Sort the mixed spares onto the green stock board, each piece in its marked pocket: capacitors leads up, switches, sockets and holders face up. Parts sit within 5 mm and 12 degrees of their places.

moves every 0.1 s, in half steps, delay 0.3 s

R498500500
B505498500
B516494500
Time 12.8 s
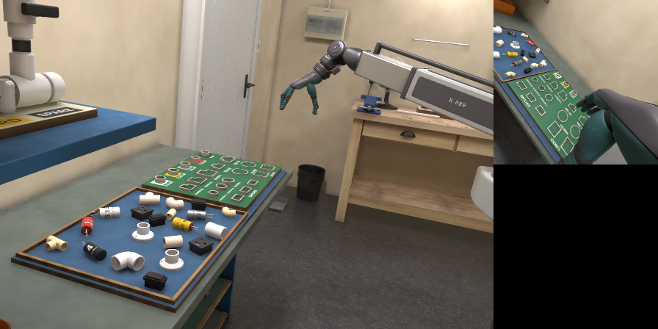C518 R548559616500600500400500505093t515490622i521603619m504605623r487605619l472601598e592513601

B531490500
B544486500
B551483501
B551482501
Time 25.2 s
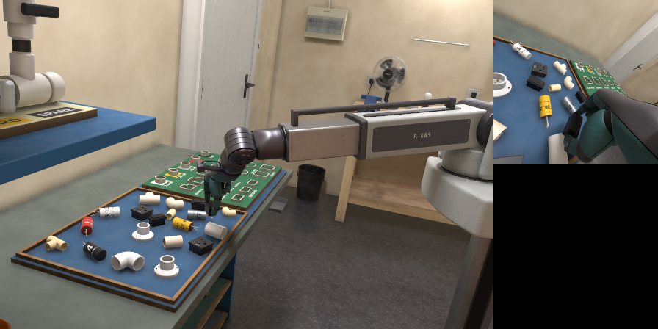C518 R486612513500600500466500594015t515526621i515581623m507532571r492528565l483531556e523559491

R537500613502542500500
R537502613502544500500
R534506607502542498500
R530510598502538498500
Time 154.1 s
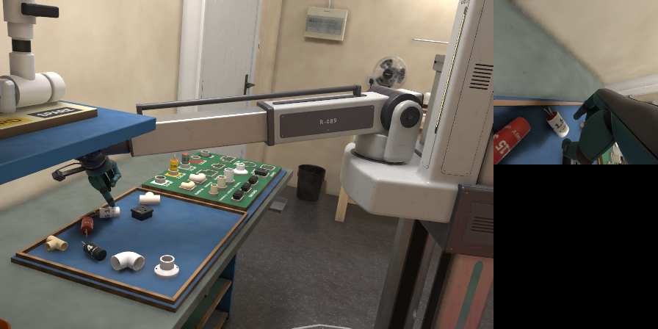C518 R415616517539590518458500591020t515520622i515575623m506536587r491531578l482533570e434565492

hold
hold
hold
hold
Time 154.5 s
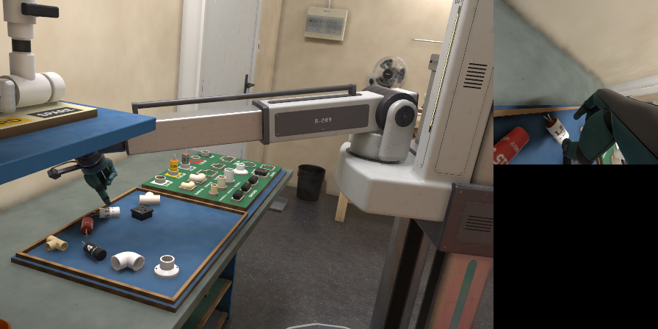C518 R413616518538591518458500591020t515520622i515575623m506536587r491531578l482533570e432565492

R500498502
R502498502
R502502502
R500506502
R500506502
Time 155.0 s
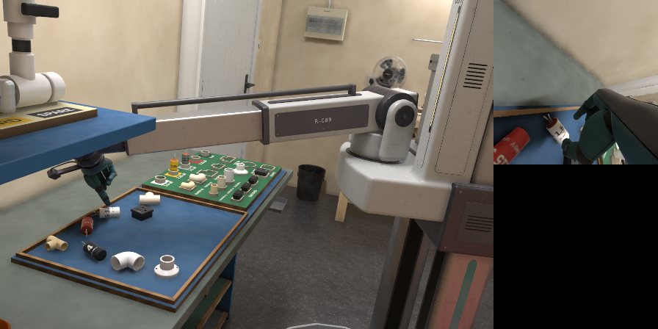C518 R413616518539591518458500591020t515520622i515575623m506536587r491531578l482533570e432565492

hold
hold
hold
R498510502500502498500
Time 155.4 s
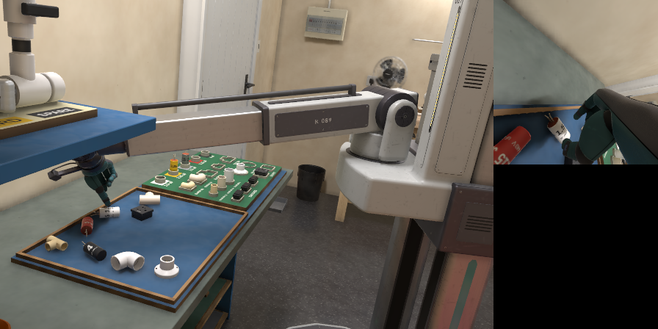C518 R413617518539591518458500591020t515520622i515575623m506536587r491531578l482533570e432566492

R498522502
R498534502
R498538502
R498532502
R498524502
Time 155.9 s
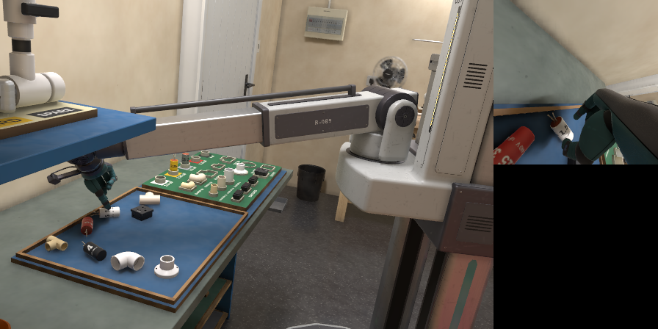C518 R413619518539590518459500591020t515520622i515575623m506536587r491531578l482533570e431568492

R500512502
hold
hold
hold
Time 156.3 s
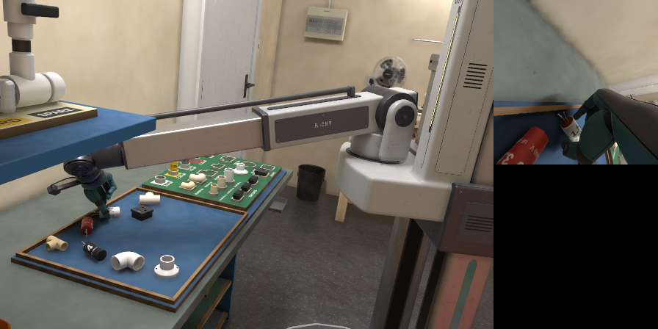C518 R413626518540590518459500591020t515520622i515575623m506536587r491531578l482533570e431574492

Rt500503500i500498500l501500501
Rt500505500i500497500
Ri500497500
Rt500504500i500497500l500500501
Rt500503500i500497500
Rt500503500i500497500
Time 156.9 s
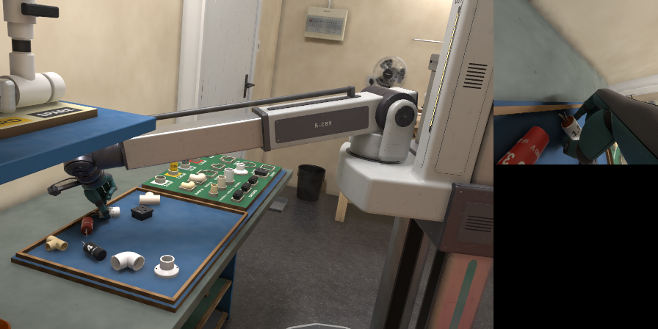C518 R413626518539590518459500591016t515524622i515573623m506536587r491531578l482533570e431574492

Rt500504500i500497500
Ri500497500
Rt500504500i500496500
Rt500501500i500498500
Rt500506498i500494499m500499498r500499498l501500499
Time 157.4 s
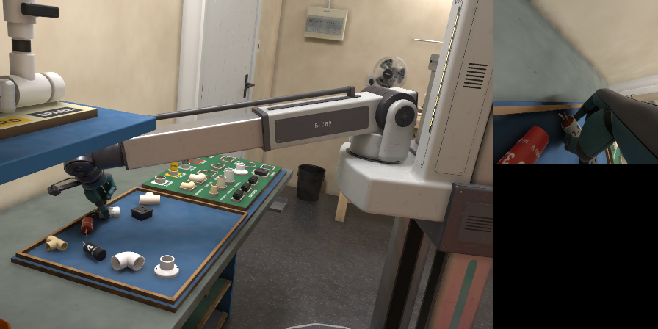C518 R413626518539590518459500591009t516528622i516569623m506536587r491531578l482532570e431574492

Rt500511496i501490498m500498496r500499496l501499496
R500492502t501512496i502489498m500498496l502499496
R501478504500498502500i502488498m500498496r500499496l502499496
R502466510499494504500m500498496r500499496l502500496
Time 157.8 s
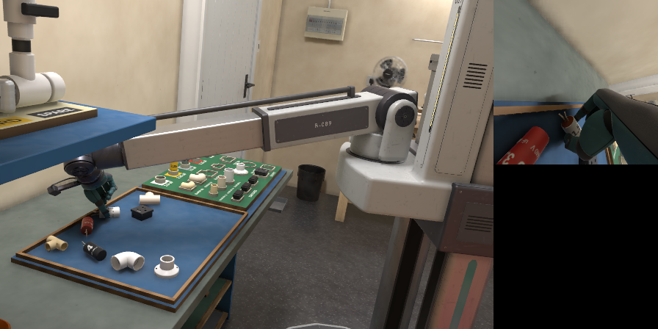C518 R413626518539590518459500591007t515529622i515567623m506536586r491531578l482532570e431574492

R507462517496488509500m500499496r500499496l501499496
R511466526493484514500m500499496r500499496l501499496
R515470534489480518500m500499496r500499496l500499496
R516478538488476521500m500499496r500499496
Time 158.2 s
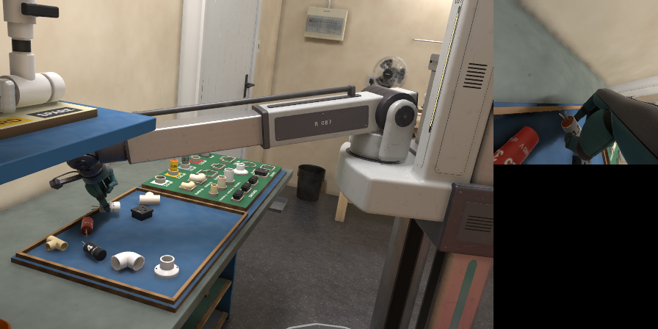C518 R413621519537591518456500590005t515530622i516567623m506533581r491530573l484531564e433570493

R516484540486474521500m500499496r500499496l500500498
R518488541484474522500m501499496r500500496l500501498
R519490543482474522500
R520492547480470522500m500500497r500500496
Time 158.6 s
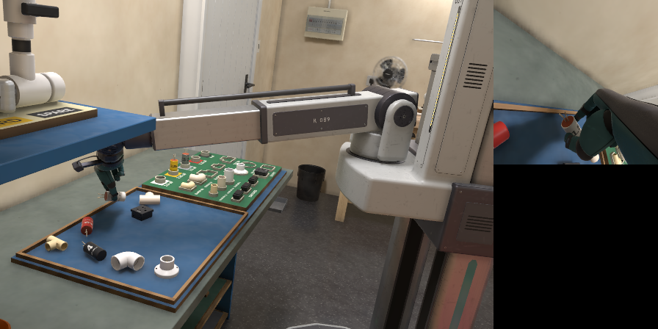C518 R416616525522596515443500582004t515530622i516567623m506532576r492529569l483530559e445563501

R520494551478468521500
R522494557474466522500
R523494563468462523500m500501498r500501497
R523494565468462523500
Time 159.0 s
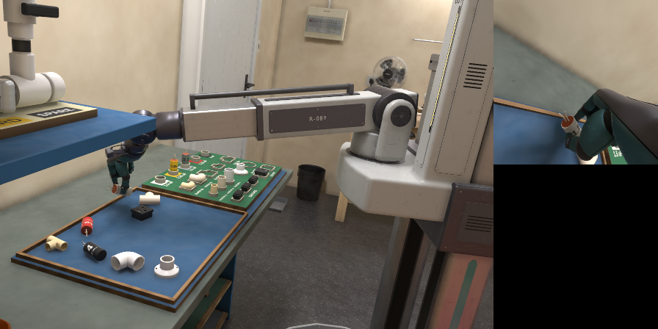C518 R419614533507600507429500571004t515530622i516567623m507532572r492529566l483531557e461560517

R520494561469464518500
R517494556470468514500
R515496552470470512500
R515498554469468510500
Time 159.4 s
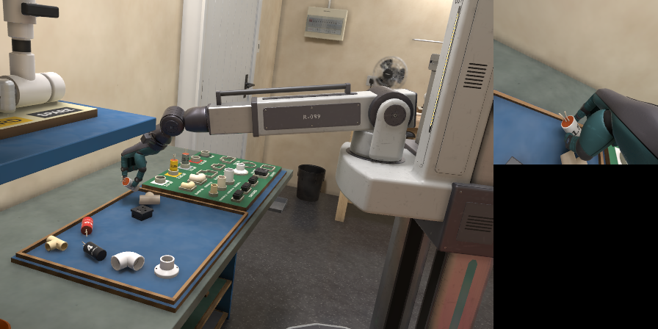C518 R423613545492598483412501547005t515530622i516567623m507533570r492529564l483531556e477560540

R516498558465464509500
R517496564461460508500
R516496568458458504500
R515496566458458502500
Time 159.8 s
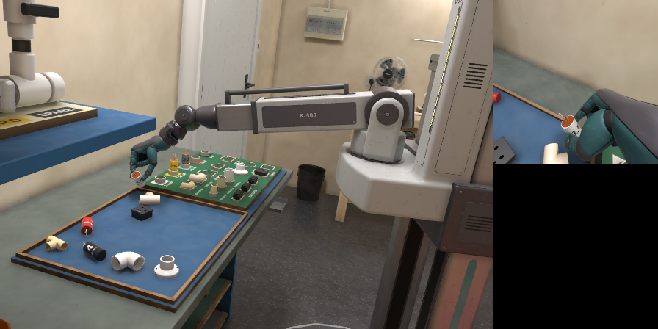C518 R427612555491592461403501525005t515530622i516567623m507533570r492529564l483531556e483562562

R514496560459460500500
R513496555463464497500
R510498551466466495500
R510500549468466492500
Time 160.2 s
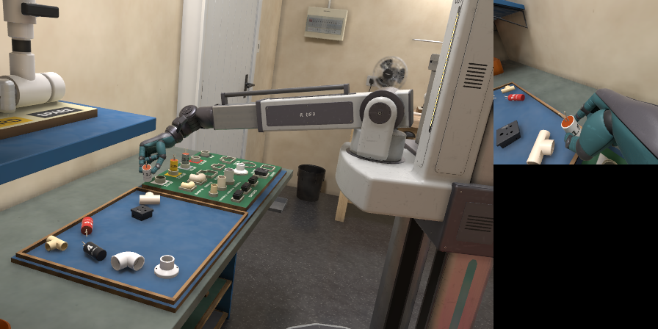C518 R430610566501579438400501500005t515530622i516567623m507533570r492529564l483531556e480568590

R509502547470468492500
R509504545471470489500
R508508539475472489500
R506512531480476492500
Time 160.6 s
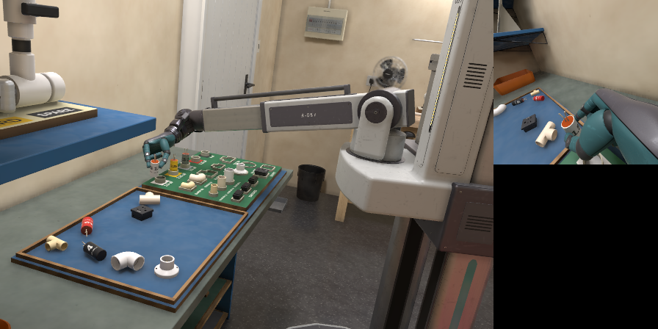C518 R434609577522559423404500473005t515530622i516567623m507533570r492529564l483531556e472575611

R504514520486484493500
R502512510493490495500
R501508504
hold
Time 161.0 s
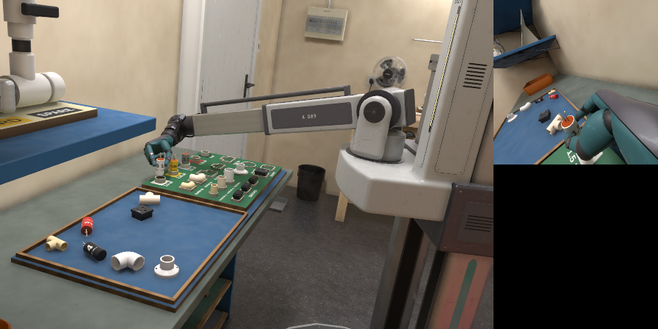C518 R437610585539545419410500457005t515530622i516567623m507533570r492529564l483531556e462583625

hold
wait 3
R497500496
hold
hold
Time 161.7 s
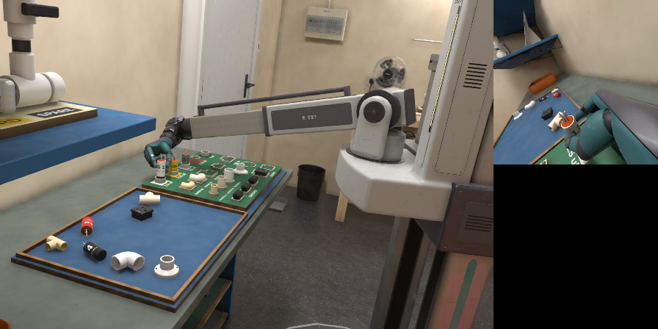C518 R437612586542543420411500454005t515530622i516567623m507533570r492529564l483531556e460586627

hold
R498502502
R499504504500500502500
R499508506
R499510504
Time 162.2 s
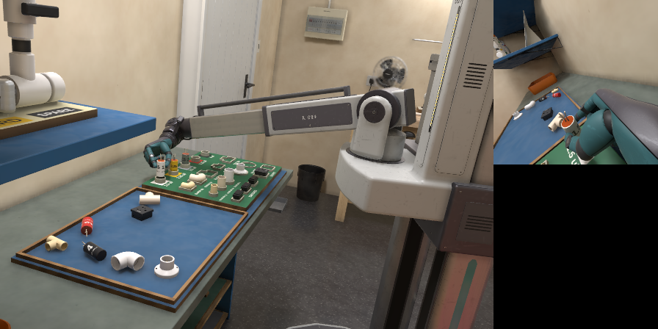C518 R437612585542543420411500454005t515530622i516567623m507533570r492529564l483531556e460586627

R498512502
R500512500
R500512500
R500512498
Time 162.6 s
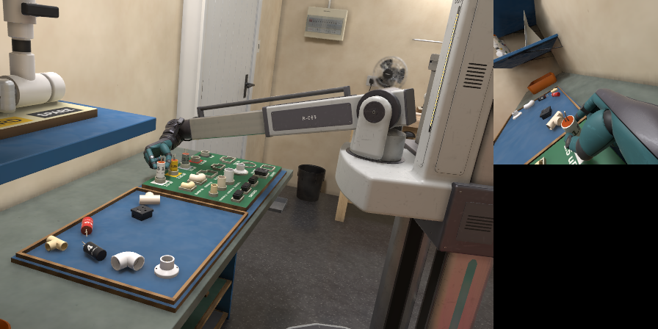C518 R437613586541543420411500454005t515530622i516567623m507533570r492529564l483531556e460588628

R498512498
R498512500
R500508500
R500504500
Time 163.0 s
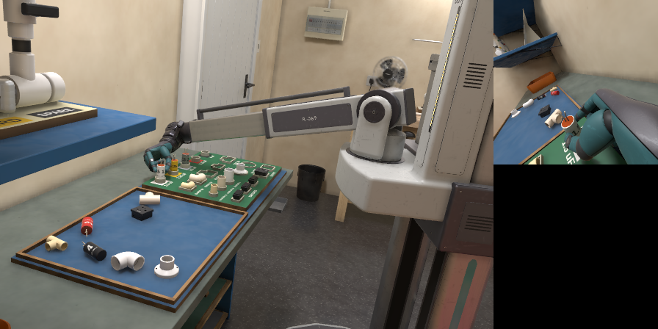C518 R437616586541543420411500454005t515530622i516567623m507533570r492529564l483531556e460590628

hold
hold
Rt502510497r500500499
Rt501505499i501495499
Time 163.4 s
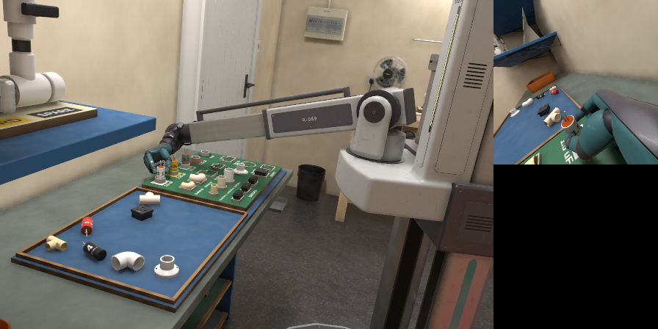C518 R437617586541543420411500454005t516530622i516567623m507533570r492529564l483531556e460591628

R500500500500498500500t499500500i500501500r499500500l499500500
Rt499500500r499500500l500500499
Rt500499500r500500499l501500500
Rt500499500i500501500r501500500l501500500
Rt500498500
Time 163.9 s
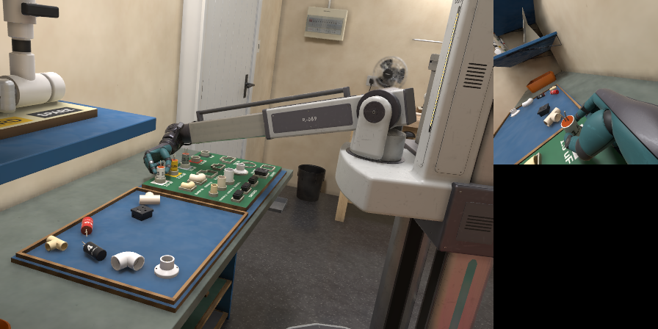C518 R437617586541543420411500454005t516530622i516567623m507533570r492529564l483531556e460591628

Rt500494500i500505500m500500502r500500501l500500502
R498498500t500493500i500505500m500500506r499500503l500499505
R498486500m500500509r499501509l500500506
R500468498502502500500i499501500m500502508l500501510
R499442494502502502500m500501505l500501508
R493422483505500503500m500501503r500501503l500501503
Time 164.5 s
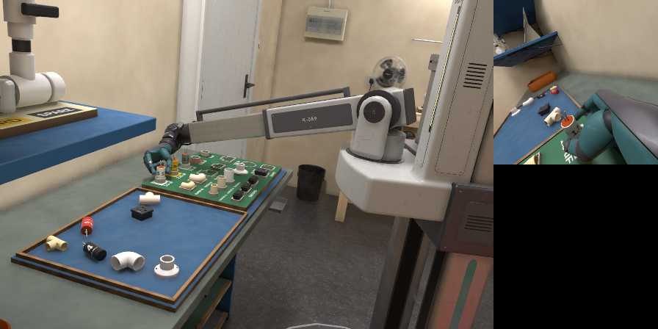C518 R437617586542543420412500453014t516524622i516573623m507533572r492529566l482531558e459591628

R480420453511494506500m499501503r500501503l500501502
R470428420518488511500m499501503r500501503l500501502
R461448396523484514500m500501503
R456470384526484517500m500501503l500501503
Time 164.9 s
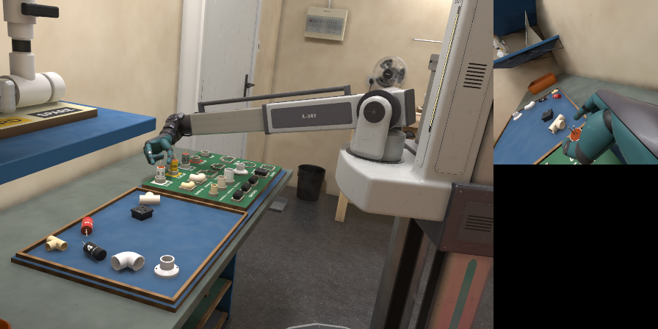C518 R436607585541546421411500454018t516521622i515574623m507534580r492530574l482531566e460581626

R456486380528484519500m500501503r500500501
R456492380528484519500m500501503
R455494378526482519500m500501502
R457496378525482522500l500500501
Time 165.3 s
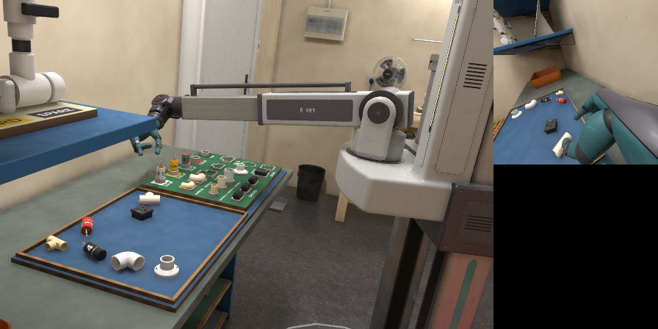C518 R429596565543561434417500445018t516521622i515574623m507535584r492531577l482532568e451564605

R458498380525484524500
R458498380525484524500
R458498380523484524500
R458496380524484526500
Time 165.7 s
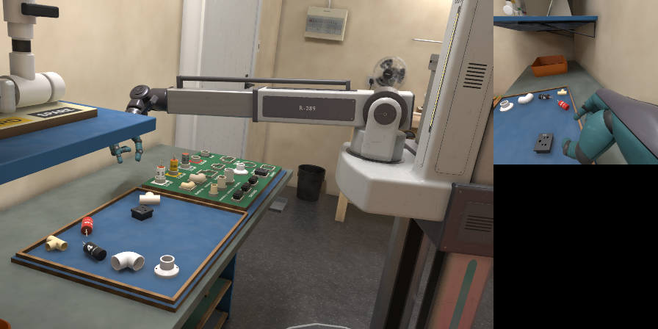C518 R421595544542576451423501436019t516521622i515574623m507536586r492531578l482533570e442556579

R458496380522484526500
R460498380522484526500
R460504382520484529500
R460512382518484529500
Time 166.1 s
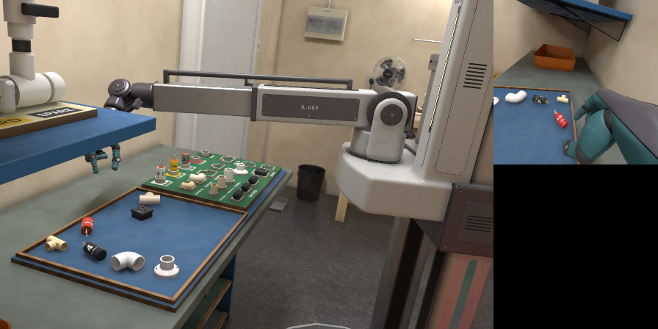C518 R412595519532590470432501427019t516521622i515574623m507536587r492531578l482532570e436549551

R462532389518484527500
R465552399515486525500
R475570427510490518500
R483580455507492513500
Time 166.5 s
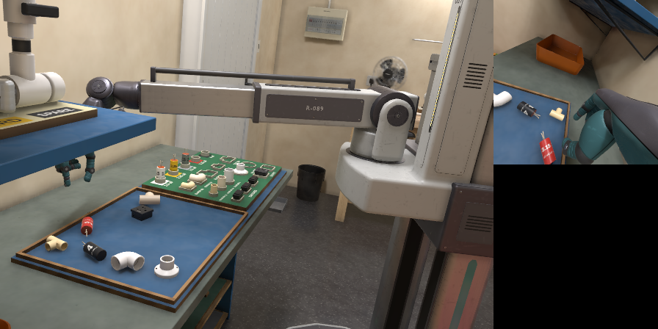C518 R402597492515598490443500418019t516521622i515574623m507536587r492531578l482532570e432546524

R490570480
R497552495501500504500
R500526500
R500510502
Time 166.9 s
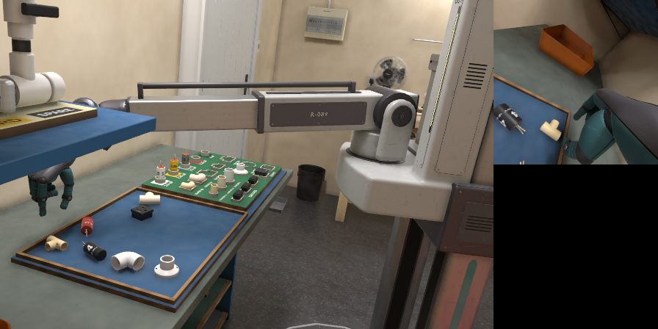C518 R396610475502600500450501413019t516521622i515574623m507536587r492531578l482532570e430557507

hold
hold
hold
hold
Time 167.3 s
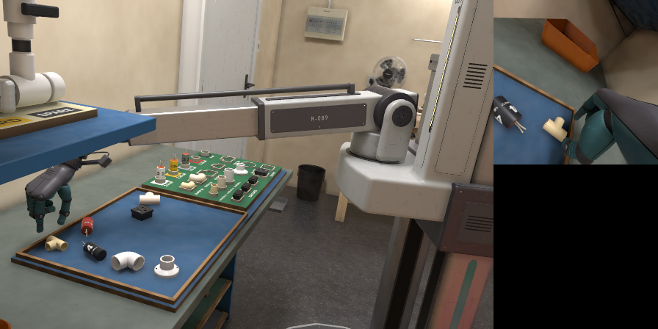C518 R395617474500600500450500413019t516521622i515574623m507536587r492531578l482532570e430563505

R501498504
hold
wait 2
R499510504
R499522504
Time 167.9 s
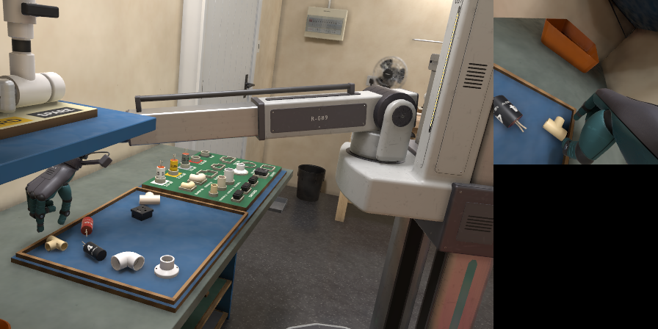C518 R395617474500600500450500413019t516521622i515574623m507536587r492531578l482532570e430563506

R499532504
R499536504
R499532504
R498524502
hold
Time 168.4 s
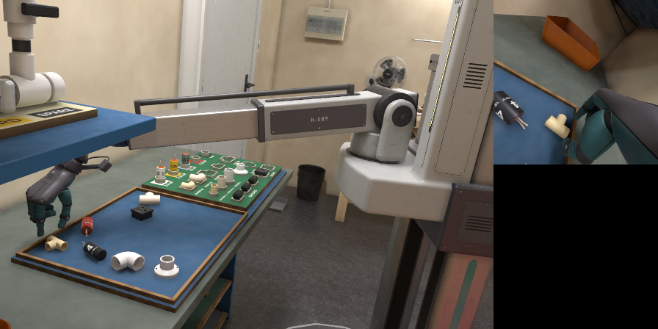C518 R395620475500600500450500413019t516521622i515574623m507536587r492531578l482532570e430566506

R500504502
hold
hold
Rt499501500i500497500
